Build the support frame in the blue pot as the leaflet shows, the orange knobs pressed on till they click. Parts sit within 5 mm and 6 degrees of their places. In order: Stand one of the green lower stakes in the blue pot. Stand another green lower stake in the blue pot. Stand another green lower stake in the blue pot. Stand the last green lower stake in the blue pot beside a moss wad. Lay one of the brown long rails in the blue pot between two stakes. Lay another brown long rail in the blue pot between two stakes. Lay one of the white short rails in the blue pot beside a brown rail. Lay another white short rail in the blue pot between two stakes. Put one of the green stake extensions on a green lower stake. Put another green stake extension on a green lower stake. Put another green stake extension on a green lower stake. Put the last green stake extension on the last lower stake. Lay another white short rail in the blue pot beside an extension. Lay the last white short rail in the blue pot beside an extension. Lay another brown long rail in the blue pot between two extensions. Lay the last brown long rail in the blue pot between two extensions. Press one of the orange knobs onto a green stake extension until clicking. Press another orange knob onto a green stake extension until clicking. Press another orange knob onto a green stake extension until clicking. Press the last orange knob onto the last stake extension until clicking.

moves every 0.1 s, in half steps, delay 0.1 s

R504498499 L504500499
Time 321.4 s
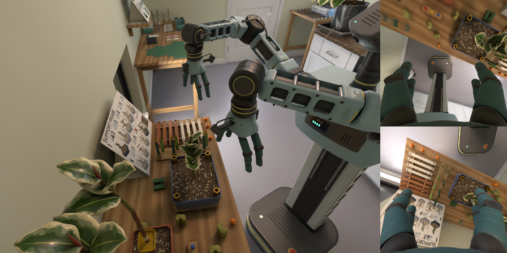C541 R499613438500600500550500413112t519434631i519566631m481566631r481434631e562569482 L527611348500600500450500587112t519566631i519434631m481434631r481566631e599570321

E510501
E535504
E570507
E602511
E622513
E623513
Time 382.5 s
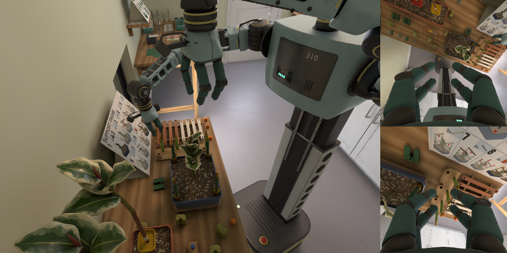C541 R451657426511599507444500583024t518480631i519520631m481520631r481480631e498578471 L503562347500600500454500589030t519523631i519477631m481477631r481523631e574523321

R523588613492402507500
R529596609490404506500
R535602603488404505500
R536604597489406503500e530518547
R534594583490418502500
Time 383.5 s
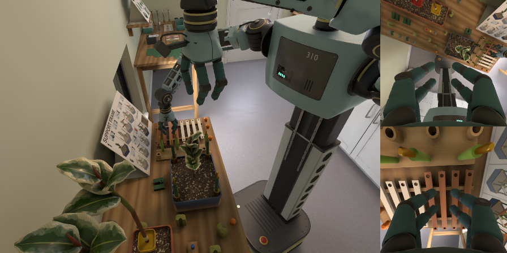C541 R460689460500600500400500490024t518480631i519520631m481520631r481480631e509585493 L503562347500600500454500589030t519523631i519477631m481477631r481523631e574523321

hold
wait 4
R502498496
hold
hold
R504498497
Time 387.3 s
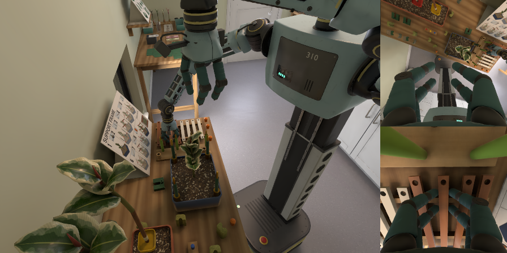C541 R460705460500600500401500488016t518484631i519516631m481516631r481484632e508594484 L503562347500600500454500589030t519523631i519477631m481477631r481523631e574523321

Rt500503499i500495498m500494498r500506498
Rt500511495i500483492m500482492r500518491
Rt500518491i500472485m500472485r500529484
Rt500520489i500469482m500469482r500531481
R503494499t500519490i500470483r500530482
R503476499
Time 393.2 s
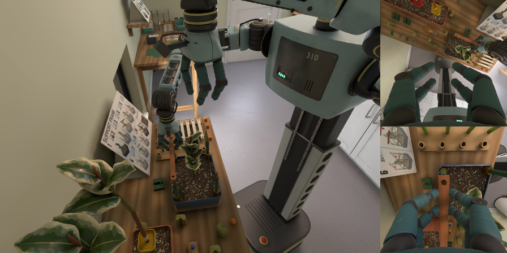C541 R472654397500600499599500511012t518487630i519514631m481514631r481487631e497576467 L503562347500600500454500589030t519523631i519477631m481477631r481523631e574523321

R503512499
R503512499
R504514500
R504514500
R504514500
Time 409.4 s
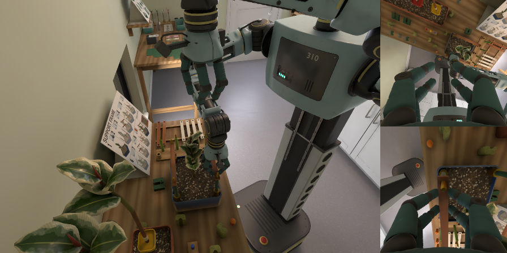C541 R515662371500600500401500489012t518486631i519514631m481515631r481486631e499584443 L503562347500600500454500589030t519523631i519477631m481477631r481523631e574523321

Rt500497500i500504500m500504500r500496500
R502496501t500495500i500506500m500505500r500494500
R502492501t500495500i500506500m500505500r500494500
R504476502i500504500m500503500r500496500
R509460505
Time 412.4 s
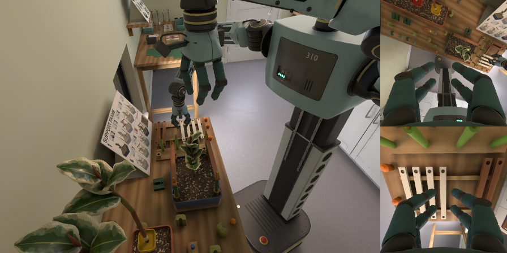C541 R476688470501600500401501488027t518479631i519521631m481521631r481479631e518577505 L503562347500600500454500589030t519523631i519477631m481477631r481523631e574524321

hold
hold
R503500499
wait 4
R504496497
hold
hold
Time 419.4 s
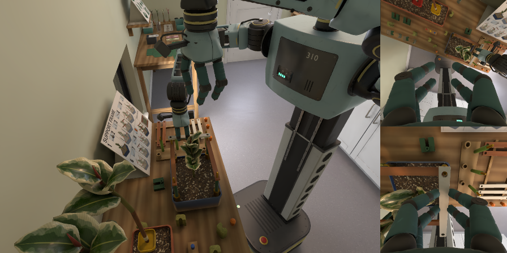C541 R483652408501600500487500599012t518487630i519515631m481514631r481486631e500575479 L503562347500600500454500589030t519523631i519477631m481477631r481523631e574523321

R503510499
R503512499
R503512499
R503512499
R503512499
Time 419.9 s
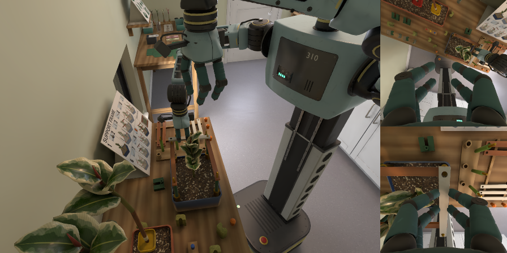C541 R483655408501600500487500599012t518487630i519515631m481514631r481486631e500576479 L503562347500600500454500589030t519523631i519477631m481477631r481523631e574523321

R503514499t500518492m500468480
R503514499
R503514499
R503514499
R502514501
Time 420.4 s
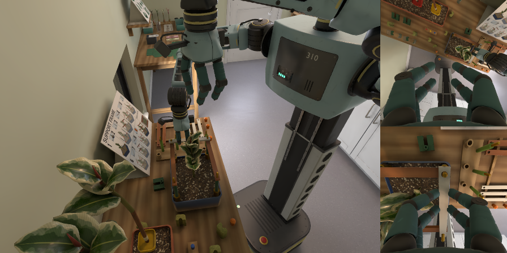C541 R483658408501600500487500599012t518487630i519515631m481513631r481486631e500577478 L503562347500600500454500589030t519523631i519477631m481477631r481523631e574523321

R502512501
R502512501
R503512499
R503510499
hold
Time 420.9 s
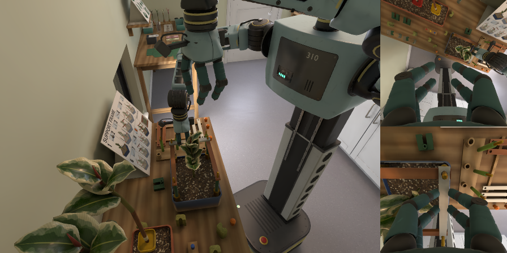C541 R483660408501600500487500599012t518487630i519515631m481513631r481486631e500578477 L503562347500600500454500589030t519523631i519477631m481477631r481523631e574523321

R502498501
hold
hold
hold
hold
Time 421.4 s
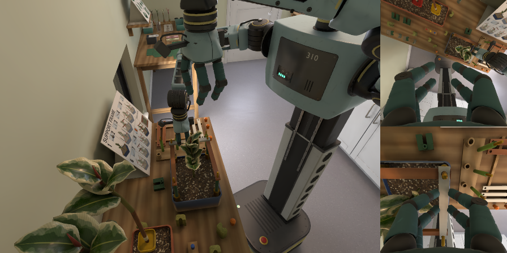C541 R483660408501600500487500599012t518487630i519515631m481513631r481486631e500578478 L503562347500600500454500589030t519523631i519477631m481477631r481523631e574523321

hold
Rt500509496i500484493m500483492r500516493
R503498499t500499500i500501500m500500499r500501500
Rt500498500i500502500m500502500r500498500
Rt500496500i500504500m500504500r500496500
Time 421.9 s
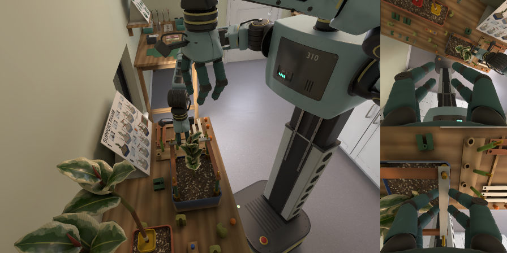C541 R483660408501600500487500599015t518485631i519516631m481515631r481485631e500578478 L503562347500600500454500589030t519523631i519477631m481477631r481523631e574523321

R503496499t500495500i500505500m500505500r500495500
R503492499t500495500m500506500r500495500
R502476501502498501500m500504500
R502460505502494501500i500501500m500502500r500498500
R498450526500480500500
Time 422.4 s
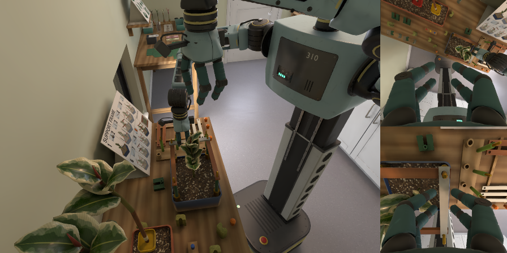C541 R483658408501600500487500599026t518479631i519521631m481521631r481479631e500578478 L503562347500600500454500589030t519523631i519477631m481477631r481523631e574523321

R493452548500466500500
R488468579500450500500
R484490602500438500500
R482522619500426500500
R484552627502420501500
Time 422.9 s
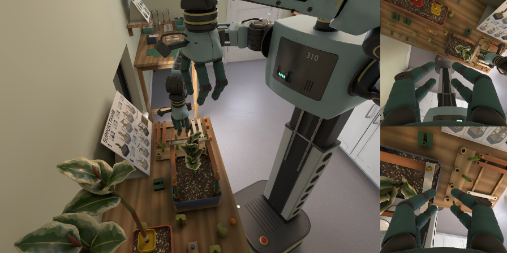C541 R481651421500600500459500591026t518479631i519521631m481521631r481479631e504574488 L503562347500600500454500589030t519523631i519477631m481477631r481523631e574523321

R491578628502414501500
R496596626502410501500
R504604623502408501500
R511606623502408501500
R521606621502408501500
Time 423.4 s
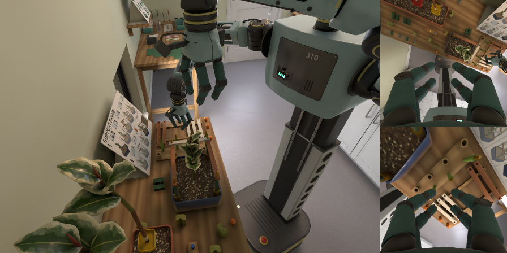C541 R479668446500600500415500552026t518479631i519521631m481521631r481479631e514575502 L503562347500600500454500589030t519523631i519477631m481477631r481523631e574523321

R525600618500410500500
R527586606500420500500
R526570590500434500500
R520548562501452503500
R516530540501468503500
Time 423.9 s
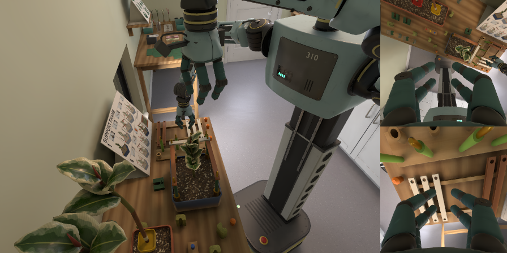C541 R483687468500600500400500499026t518479631i519521631m481521631r481479631e520577507 L503562347500600500454500589030t519523631i519477631m481477631r481523631e574523321

R510514521
R506506510500492500500
hold
hold
hold
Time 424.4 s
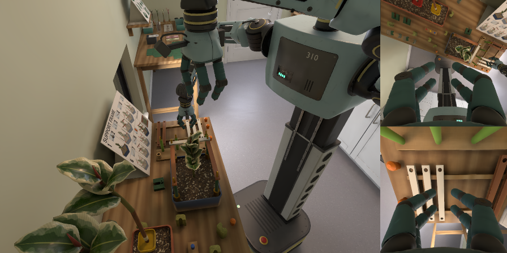C541 R485690472500600500401500488026t518479631i519521631m481521631r481479631e521578508 L503562347500600500454500589030t519523631i519477631m481477631r481523631e574523321

hold
R506526501
R510552503501498498500e473522470
R510572503
R504572500
R500556500
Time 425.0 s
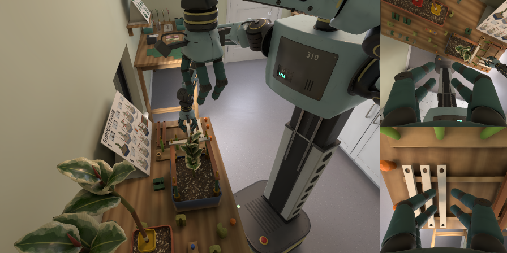C541 R486698472501600500401501488026t518479631i519521631m481521631r481479631e518580505 L503562347500600500454500589030t519523631i519477631m481477631r481523631e574523321

R498538499
R498520499
hold
hold
hold
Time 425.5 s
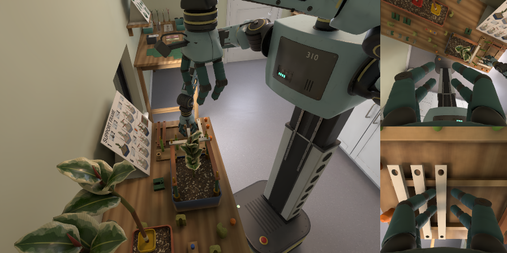C541 R485705472501600500401501488026t518479631i519521631m481521631r481479631e515585500 L503562347500600500454500589030t519523631i519477631m481477631r481523631e574523321

hold
R504498500t500510500i500490500m500490500r500510500 L524498488
Rt500504499i500492498m500493498r500508498 L549494475
Rt500503500i500496500m500497500r500504500 L581492461
R505496498t501500500i500499500m500499500r500501500 L603490452
Rt500509498i500488496m500488496r500513496 L616496449
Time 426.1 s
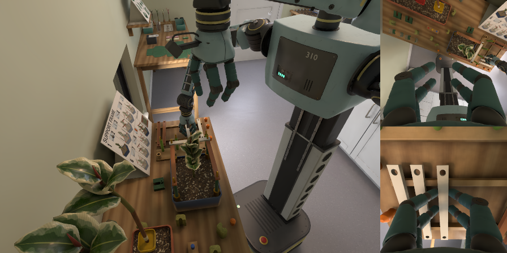C541 R485705472501600500401501488017t518483630i519516631m481517631r481484631e515585500 L510561343500600500454500589030t519523631i519477631m481477631r481523631e579522316

Rt500517493i500475488m500475489r500525488 L614500453
Rt500520490i500469482m500470483r500531482 L596504462
Ri500470483r500529484 L575506471e564506463
Rt500518491 L551504479
R503496499r500528484 L534504486
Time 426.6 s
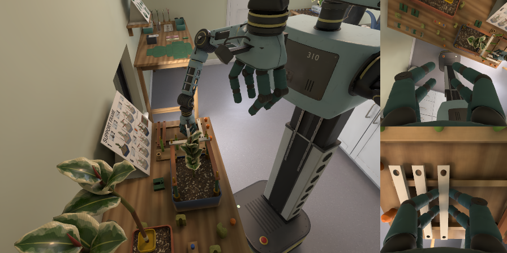C541 R485705472501600500401501488012t519487630i519514631m481514630r481486630e515585500 L530562335499600500454500589030t519523631i519477631m481477631r481523631e596523303

R503478499 L520502492
R501454498500502500500
R497420492499514502500
R494394481499532502500
R488374462500550500500 L504498500
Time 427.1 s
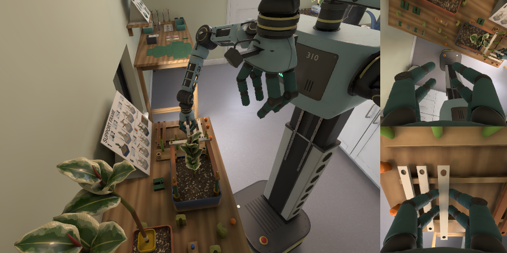C541 R485697471500600500400500491012t519487630i519514631m481514630r481486630e517582503 L532562334500600500454500589030t519523631i519477631m481477631r481523631e600523301

R485366443500562500500
R479366422500566500500
R479370410500568500500
R477374400500566500500
R481378393501564498500
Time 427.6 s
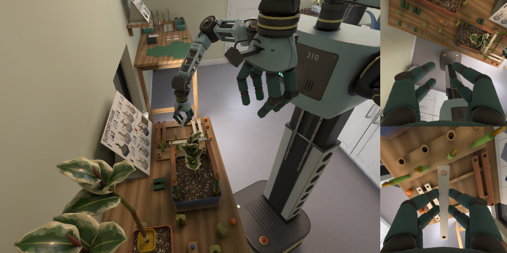C541 R481671459500600500405500532012t519487630i519514631m481514630r481486630e522574509 L532562334500600500454500589030t519523631i519477631m481477631r481523631e600523301

R482382387500562500500e452486457
R484386382500560500500
R488390379500556500500
R491394376500554500500
R497396375500550500500
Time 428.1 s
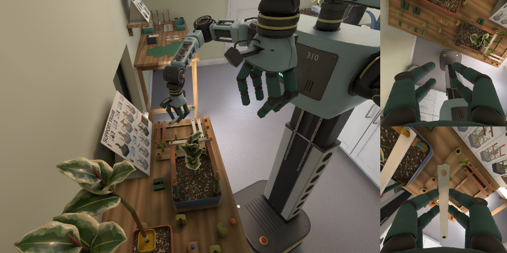C541 R477648436500600500427500568012t519487630i519514631m481514630r481486630e514572502 L532562334500600500454500589030t519523631i519477631m481477631r481523631e600523301

R502400373500548500500
R508404371500544500500
R513408370498542499500e450468396
R519412366498540499500
R523416363500538500500
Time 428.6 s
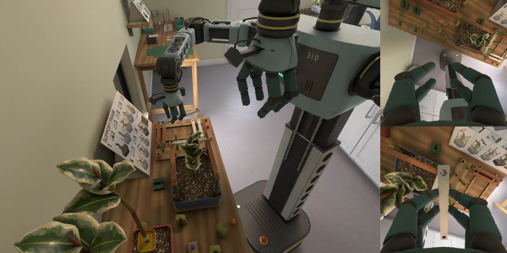C541 R477629410500600501452500588012t519487630i519514631m481514630r481486630e502568485 L532562334500600500454500589030t519523631i519477631m481477631r481523631e600523301

R529424360499534502500
R533436357499532502500
R540452356497528501500
R542472357497526501500
R542498366497522501500
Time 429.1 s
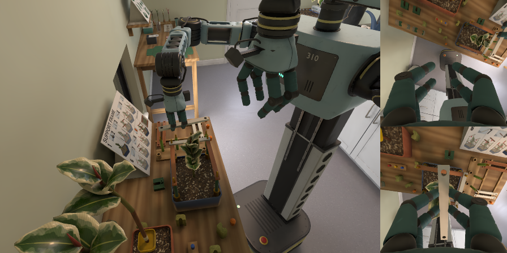C541 R482616382500600501473499596012t519487630i519514631m481514630r481486630e496561460 L532562334500600500454500589030t519523631i519477631m481477631r481523631e600523301

R538526378499518502500
R532558395499516502500
R526588410497514501500
R518616430497512501500
R511632447497508501500
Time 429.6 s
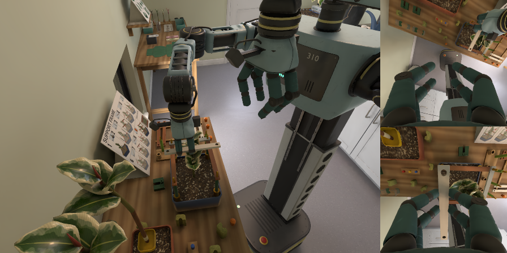C541 R489624359500600501486499599012t519487630i519514631m481514630r481486630e499564436 L533562333500600500454500589030t519523631i519477631m481477631r481523631e600523301

R506628467497506501500t500517492i500470482m500471483
R502610483
R499580493
R498552499
R499528502499500502500
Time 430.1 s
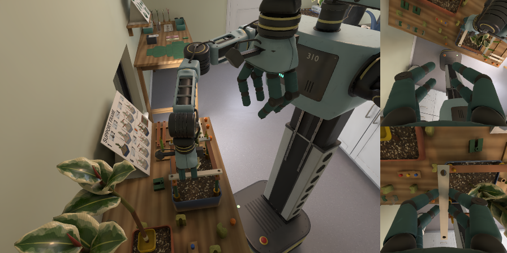C541 R490646352500600501489499599012t519486630i519514630m481514630r481486630e502575426 L533562333500600500454500589030t519523631i519477631m481477631r481523631e600523301

hold
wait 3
R501500503
hold
hold
L500498504
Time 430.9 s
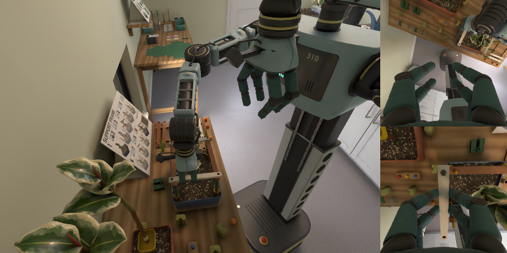C541 R490649352500600501489499599012t519486630i519514630m481514630r481486630e503577426 L533562334500600500454500589030t519523631i519477631m481477631r481523631e600523301

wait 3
R502502517 L503500504
R502506530499498497500
R502512539
R502514539499496497500
R501514530501498498500
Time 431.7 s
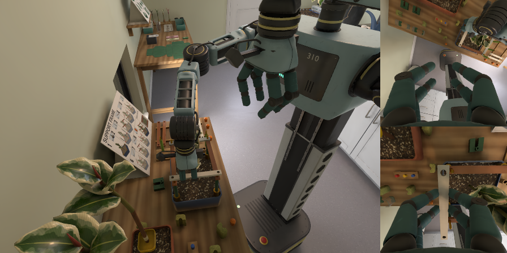C541 R490650355501600500489500599012t519486630i519514630m481514630r481486630e501577429 L533562334500600500454500589030t519523631i519477631m481477631r481523631e600523301

R502512519
hold
R503504504
hold
hold
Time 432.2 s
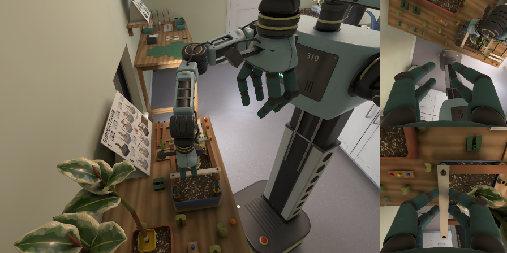C541 R490652359501600501488500599012t519486630i519514630m481514630r481486630e500578432 L532562334500600500454500589030t519523631i519477631m481477631r481523631e600523301

hold
hold
hold
R501498503
R500498504
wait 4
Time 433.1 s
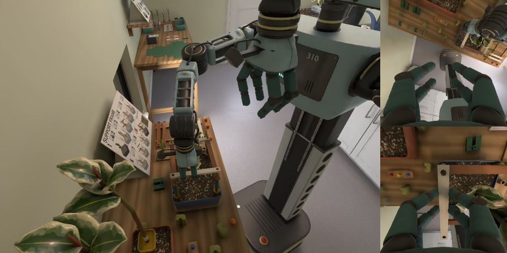C541 R490652359501600501488500599012t519486630i519514630m481514630r481486630e500578432 L532562334500600500454500589030t519523631i519477631m481477631r481523631e600523301

R502500501
R502504501
R503508499
R502510501
R502510501
R502512501
R502512501
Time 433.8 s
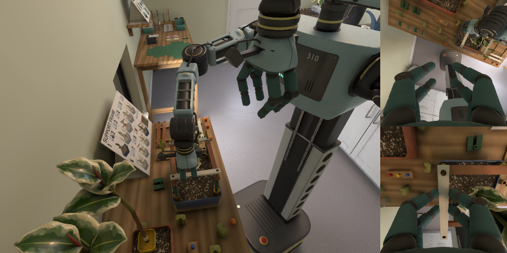C541 R490654359501600501488499599012t519486630i519514630m481514630r481486630e501579432 L532562334500600500454500589030t519523631i519477631m481477631r481523631e600523301

R503514504
R503514504
R503514504
R501514503
R501514503
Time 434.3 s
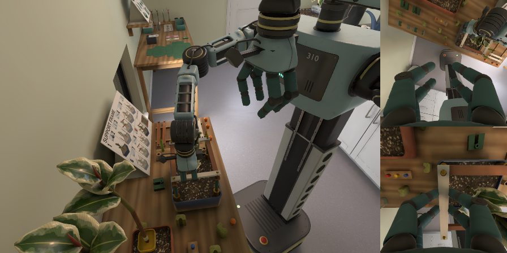C541 R490657359501600501488500599012t519486630i519514630m481514630r481486630e501580431 L532562334500600500454500589030t519523631i519477631m481477631r481523631e600523301

R501514503
R501514503
R502514501
R502514501
R502510501
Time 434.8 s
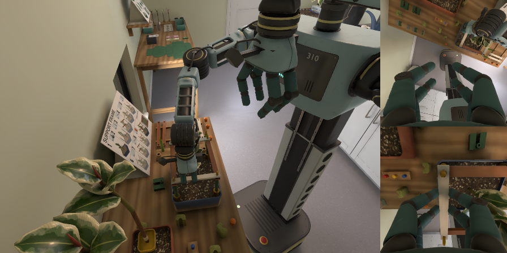C541 R490660359501600501488500599012t519486630i519514630m481514630r481486630e502582431 L532562334500600500454500589030t519523631i519477631m481477631r481523631e600523301

R501506503
R501498503
hold
hold
hold
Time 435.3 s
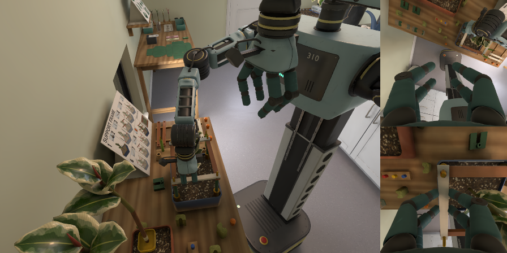C541 R490661359501600501488500599012t519486630i519514630m481514630r481486630e502582431 L533562334500600500454500589030t519523631i519477631m481477631r481523631e600523301

Rt500517493m500471483
hold
Rt500512495i500478489m500478489r500521490
Rt500504499i500493498m500493498r500506498
Rt500499500i500501500m500501500r500499500
R501496503t500497500i500504500m500504500r500497500
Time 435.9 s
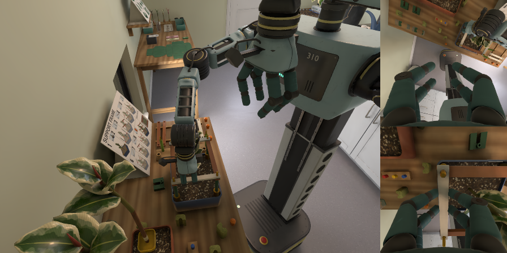C541 R490660359501600501488500599013t519485630i519515631m481515630r481485631e502582431 L533562334500600500454500589030t519523631i519477631m481477631r481523631e600523301

Rt500497500r500497500
hold
R504492502i500502500m500502500r500497500
R502474501t500498500i500502500m500502500
R498456499500502500500i500503500r500497500
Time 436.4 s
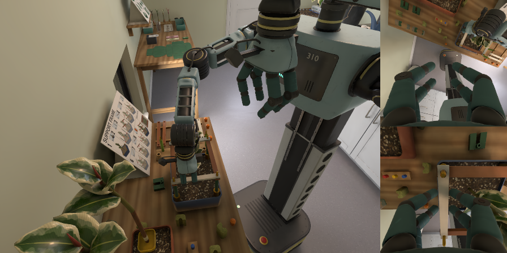C541 R490660359501600501488500599020t519482630i519518631m481518630r481481631e502582431 L532562334500600500454500589030t519523631i519477631m481477631r481523631e600523301

R482444486500508500500t500498500m500502500
R465438475500514500500t500498501m500502501
R447438473500518500500
R438440484499518502500
R435444509499518502500
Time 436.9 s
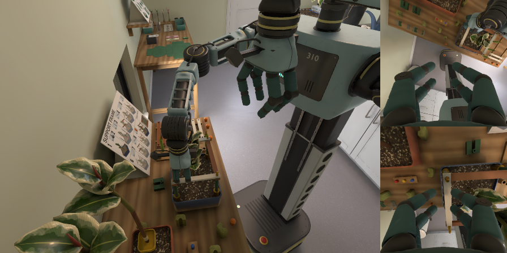C541 R484649355502600501495499600026t519479631i519521631m481521631r481479631e502578428 L532562334500600500454500589030t519523631i519477631m481477631r481523631e600523301

R439450540499518502500i500500501
R444458579499520502500
R451466612500524500500
R459476636500524500500
R468486650500526500500
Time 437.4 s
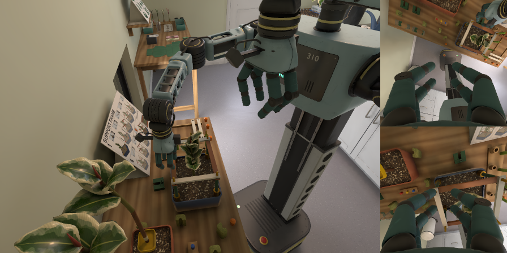C541 R472640366501600500509500600026t519479631i519521631m481521631r481479631e499573435 L533562334500600500454500589030t519523631i519477631m481477631r481523631e600523301

R479498655500524500500
R485508656500522500500
R492520656500520500500
R497532654501520498500
R506544651503518499500
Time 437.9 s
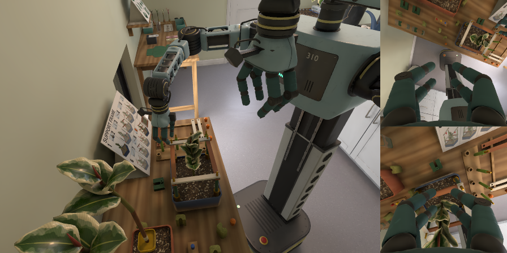C541 R467641397500600499525501597026t519479631i519521631m481521631r481479631e496572464 L532562334500600500454500589030t519523631i519477631m481477631r481523631e600523301

R510558647503518499500
R516570639503516499500
R521584630501514498500
R526596615500510500500
R529600601500508500500e533514553
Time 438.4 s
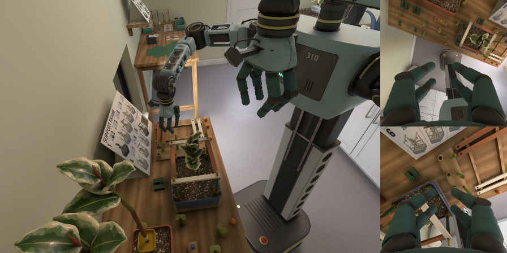C541 R469654425500600499536500593026t519479631i519521631m481521631r481479631e504574488 L532562334500600500454500589030t519523631i519477631m481477631r481523631e600523301

R530594578502506501500
R527580557
R520558535
R514538521500502500500
R508518511
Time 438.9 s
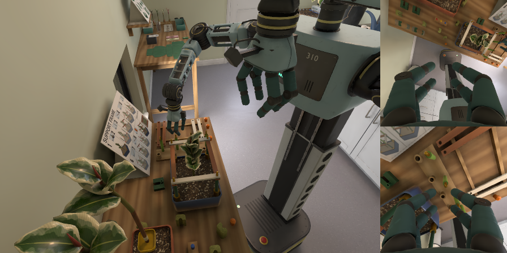C541 R474671439500600500539500592026t519479631i519521631m481521631r481479631e509577495 L532562334500600500454500589030t519523631i519477631m481477631r481523631e600523301

hold
hold
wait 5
R504498497
hold
hold
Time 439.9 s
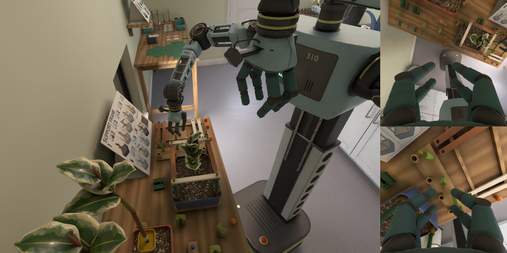C541 R475672440500600500540500592026t519479631i519521631m481521631r481479631e510578496 L532562334500600500454500589030t519523631i519477631m481477631r481523631e600523301

hold
R501504498
R501526498
R502554496
R504574497
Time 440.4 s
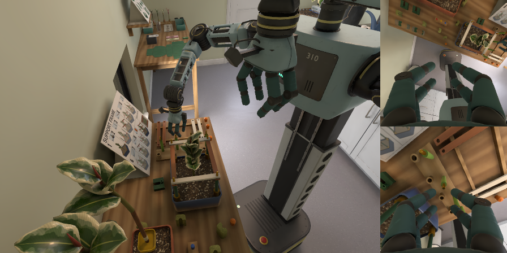C541 R475674439500600500540500592026t519479631i519521631m481521631r481479631e509578495 L532562334500600500454500589030t519523631i519477631m481477631r481523631e600523301

R504580497502498501500
R503564499
R503544499
R502524501
hold
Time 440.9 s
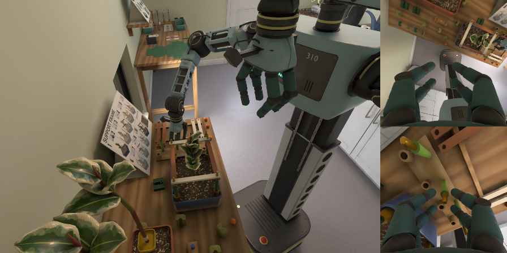C541 R475688439500600501539499592026t519479631i519521631m481521631r481479631e507584490 L532562334500600500454500589030t519523631i519477631m481477631r481523631e600523301

R502502501
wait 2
Rt500506500i500494500m500494500r500504500
R501498498
Rt500506500i500494500r500504501
Rt500506500i500494500m500494500r500504501
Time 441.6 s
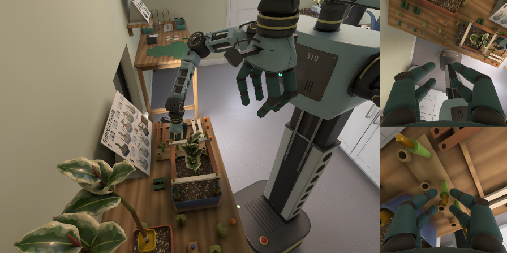C541 R475688439500600500539500592019t519483631i519518632m481518631r481481631e507585489 L532562334500600500454500589030t519523631i519477631m481477631r481523631e600523301

R503498499t500506500i500494500m500494500r500505500
Rt500501500i500499500r500506500
Rt500504498i500493497m500496498r500505498
Rt500510495i500483492m500488494r500513494
Rt500516492i500475487m500480489r500520489
